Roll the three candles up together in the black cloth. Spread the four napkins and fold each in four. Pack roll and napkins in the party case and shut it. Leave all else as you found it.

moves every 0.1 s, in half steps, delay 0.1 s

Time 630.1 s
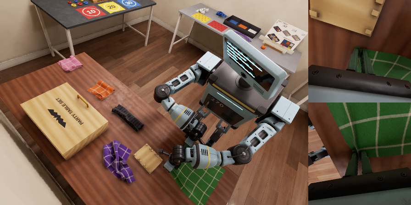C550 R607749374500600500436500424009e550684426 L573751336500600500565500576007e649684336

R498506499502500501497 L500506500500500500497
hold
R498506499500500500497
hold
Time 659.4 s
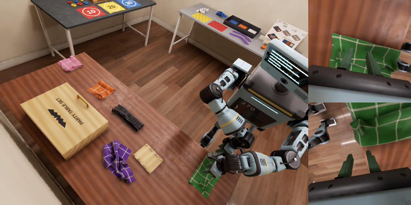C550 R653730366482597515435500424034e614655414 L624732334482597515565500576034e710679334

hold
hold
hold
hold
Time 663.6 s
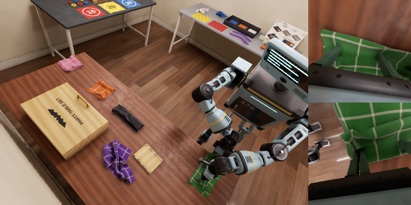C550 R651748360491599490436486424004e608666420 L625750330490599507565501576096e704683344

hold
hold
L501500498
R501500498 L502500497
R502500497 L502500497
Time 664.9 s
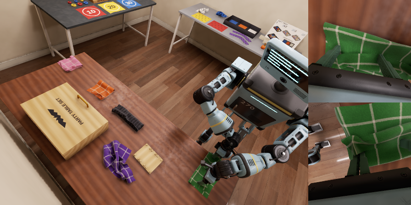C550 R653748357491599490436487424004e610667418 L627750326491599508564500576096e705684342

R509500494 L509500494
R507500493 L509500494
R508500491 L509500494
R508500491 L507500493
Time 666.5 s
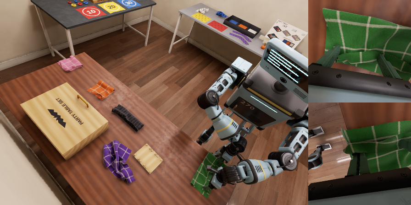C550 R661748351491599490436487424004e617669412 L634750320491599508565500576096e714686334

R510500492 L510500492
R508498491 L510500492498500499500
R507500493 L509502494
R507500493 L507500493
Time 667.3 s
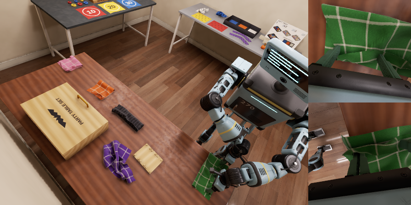C550 R665748348491599490436487424004e620669408 L638750317491599508565500576096e717685330

R506500495 L506500495499500497500
R505500496 L505500496
R504500498497500501500
L501500498
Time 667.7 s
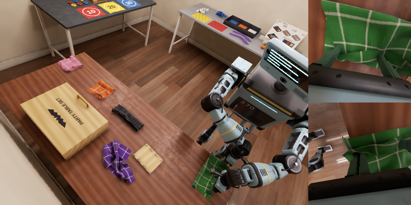C550 R666748346491599490436487424004e622669407 L639750316492599507564499576096e718685329

R500500500500500500500
hold
hold
L500498500
L502496501
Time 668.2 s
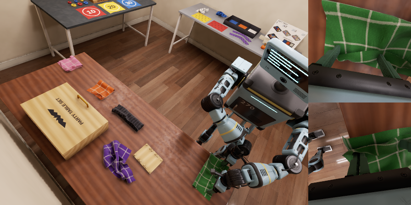C550 R666748346491599489436486424004e622669407 L639750315492599507565499576096e718685329

R501498498 L502492501499500502500
R502498497 L499490502
R502498497 L498488503
R501500498 L498488506
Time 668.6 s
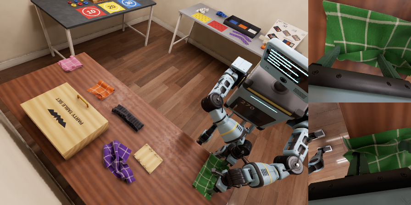C550 R667747346491599489436486424004e622669407 L640748316492599507565500576096e719685328

R501500498 L497490508
L494492508
R501498498 L493494510
L492496512
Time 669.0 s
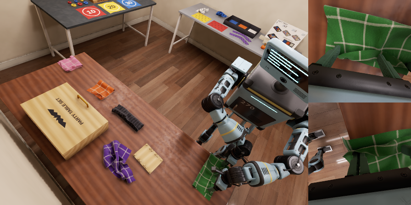C550 R667747346491599489436486424004e622669407 L639746318492599507564500576096e718684328

R501500498 L491496513
L489496512
R503500499 L490496510
L493496510
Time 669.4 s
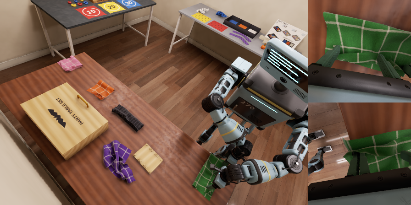C550 R667747345491599489436486424004e623669407 L637745320492599507565500576096e717684330

L496498507
hold
L499500502
hold
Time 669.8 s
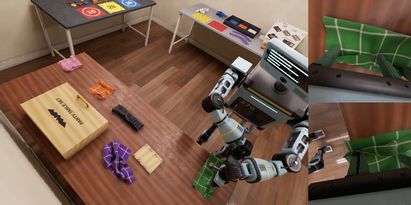C550 R668747345491599489436486424004e623669406 L636745321492599507564500576096e716683330

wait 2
R500500500502500501500 L504496498500500500460
R501500498502500504500 L508492496500500500460
R505498496502500504500 L513484492500500500460
R508498496502500504500 L518478488500500500472
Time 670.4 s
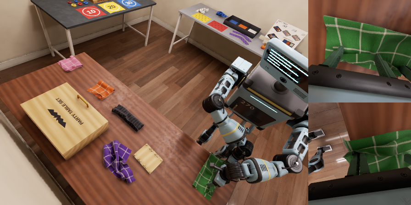C550 R668747345490599490436486424004e624669405 L637743320492599507565500576065e718683329

R506498495504502505500 L523474487
R506500495504502505500 L529472486
R508500496504500505500 L533472484499500502500
R507500497502500504500 L534476482
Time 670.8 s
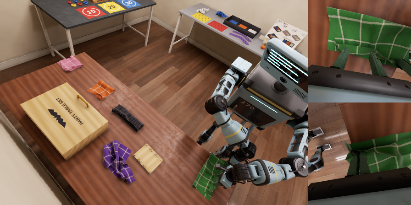C550 R669747344487599493436486424004e627669403 L642738318491599506565501576051e722682325

R507500497501500503500 L537482484498500503500e547492469
R502500497498500503500 L539486485497502505500
R502498497 L541488482496502507500
R505498496499500502500 L541490482497500508500
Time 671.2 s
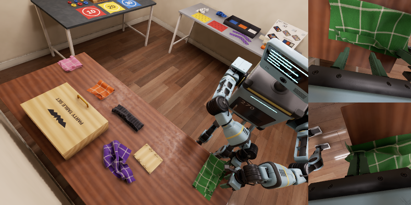C550 R670747344484598493437484424004e629669402 L651733314487599504565506576051e735681317

R505500496499500502500 L543490483498500506500
R502500497496500502500 L543490483498500506500
R502500497 L540490484496500507500
R504500498499500502500 L540490484496500507500
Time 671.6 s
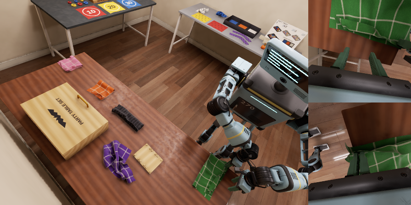C550 R671747343483598491437482425004e630669401 L661731310482598501564511576051e748681312

R504500498499500502500 L540490484498500506500
R502500497 L541490482498500506500
R502498497497500501500 L536490486497500505500
R503498499496500502500 L529492489497500505500
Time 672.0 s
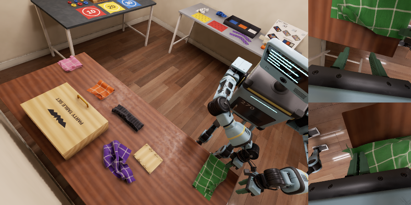C550 R672747342482598490437480425004e631669401 L669729307477597499564516575051e758681310

R500500500 L520496492
R501500498 L513498495
L507498497
R500500500
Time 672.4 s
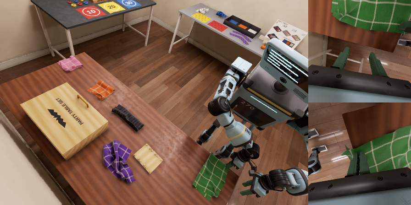C550 R672747342481597489437479425004e631668401 L672728305476597498564517575051e762681310

L500500500
L500500500499500502500
hold
hold
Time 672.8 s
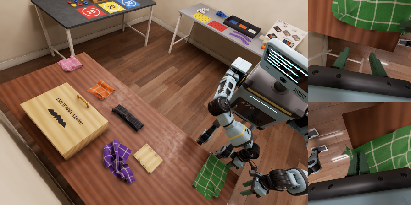C550 R672747342481597489437479425004e631668401 L673728305475597498563518575051e763681310

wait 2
R498500499 L502500501
R498500496 L503500502
R495500494499500502500e504492498 L508500503499500502500e511494498
R493500493 L512500503496500502500
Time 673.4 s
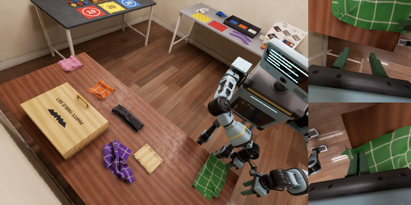C550 R672747342481597489437479425004e631668401 L673728306475597498563518575051e763681310

R491500489498500503500 L515500506495500504500
R491502489 L517504507495500504500
R489500488496500502500 L518502505495500504500
R489500488 L518500505497500505500
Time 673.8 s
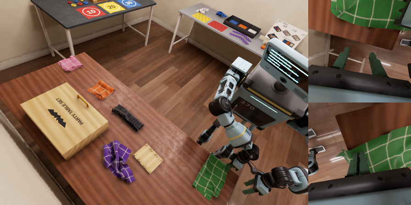C550 R670747339479597487437477426004e632668400 L676728307473596494563523574051e768680309

R489500488496500502500 L517500507497502505500
R489500488 L518500505495502504500
R489500488498500503500 L517500507495500504500
R489500488498500503500 L517500507495500504500
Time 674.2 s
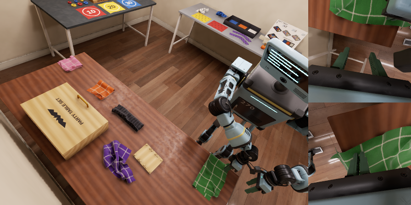C550 R667747336477596485438474426004e632668400 L681728308469595490562528573051e775681310

R491500489496500502500 L517500504495500504500
R489500488 L518500505497500505500
R488502489499500502500 L517500507497500505500
R489500488498500503500 L515502506496500502500
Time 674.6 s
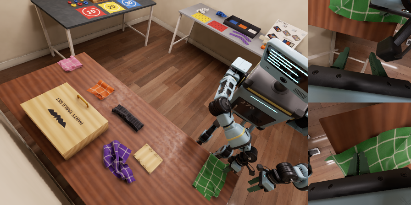C550 R665747334476596483438472427004e632668400 L684728309466593488561532572051e779681310

R487500487 L513500506496500502500
R486500485496500502500 L512500508495500504500
R486500485 L510500510495500504500
R486500485499500502500 L509502508495500504500
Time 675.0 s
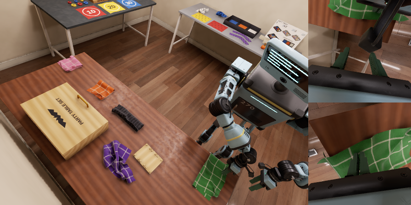C550 R662747331474595481439469427004e632669400 L687728311464592484561536571051e783681311

R488500485499500502500 L509502508495500504500
R487500484496500502500 L508500510495500504500
R486500485 L508500510497500505500
R486500485499500502500 L506500509498500503500
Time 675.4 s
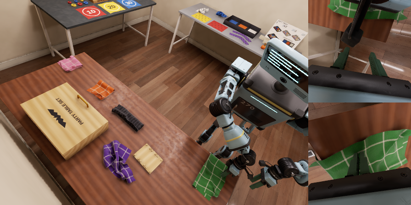C550 R659747328473594480439467428004e633669400 L689728313461590481559540570051e786681311

R486498485499500502500e505496496 L507500507496500502500
R487498484498500503500e508494496 L509500508495500504500
R487500484 L508500510495500504500
R487500484497500501500 L508500510495500504500
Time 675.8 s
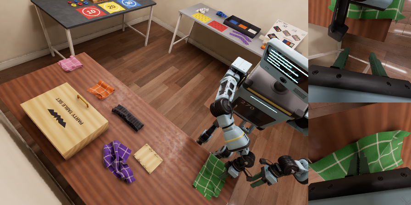C550 R656747324472593479440465428004e635669399 L690728315458588478558545568051e789682312

R486500485497500501500 L509502508495500504500
R486498485498500503500 L507500507
R489500488 L504500508498500503500
R488500489499500502500 L505500506498500503500
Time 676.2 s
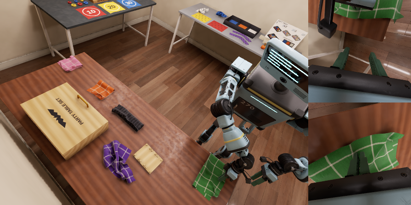C550 R653747321471593477440464429004e635670398 L692728316456587476557548567051e791682313

R491500492 L505500506496500502500
R496500495
R499500497
hold
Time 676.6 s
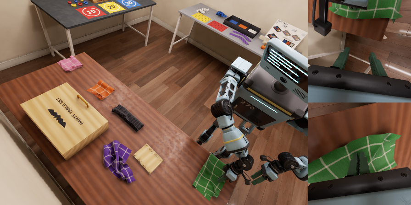C550 R652747320470593477440463429004e636670398 L693728318455585474556550566051e792682313

hold
L500500500
hold
R499500497497500501500
R496500495
R494500491496498502500
R492500487493498503500
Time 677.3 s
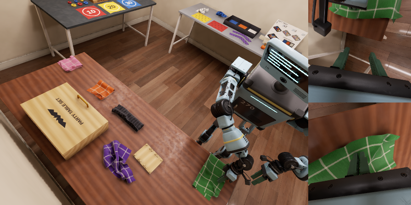C550 R652747319470592476440462429004e636670398 L693728318455585474556550566051e792682313

R490500483493498503500
R486500481492498502500
R487500479491498503500
R486500481491498503500
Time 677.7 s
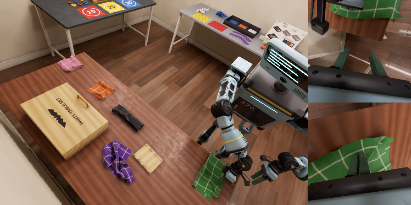C550 R649747315469590470442457431004e636671398 L693728318455585474556550566051e792682313

R489498480491498503500
R487498479491500503500
R489500480491498503500
R489500480492498504500
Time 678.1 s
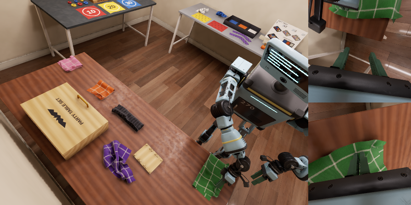C550 R646747311467587463444451434004e637672398 L693728318455585474556550566051e792682313

R487500479492498504500e508498496
R487498479493500503500
R487498479493500503500
R490498479492500504500
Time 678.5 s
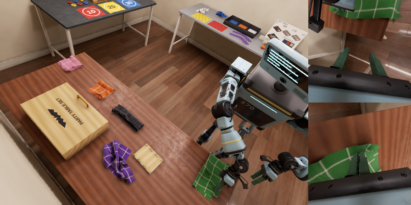C550 R644747307465584459446446436004e638672397 L693728318455585474556550566051e792683313

R492500480494500505500
R490498479495500504500
R487498479495500504500
R490498479495500504500
